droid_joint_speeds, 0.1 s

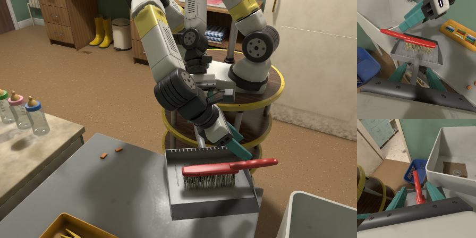R joints -1 56 34 74 9 65 81, 588 209 989, -36 61 -71, 86 51 0, 62. L joints -97 47 -69 143 120 -7 128, 477 54 959, 61 36 -71, 51 -86 0, 61. Camera 1152 246 1475, -74 -30 -60, -40 92 4

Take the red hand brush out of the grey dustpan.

[-0.01, 0.02, 0.00, 0.03, 0.01, -0.05, 0.00, 0.46, 0.11, -0.03, 0.16, 0.03, -1.23, -0.09, 1.28, 0.47]
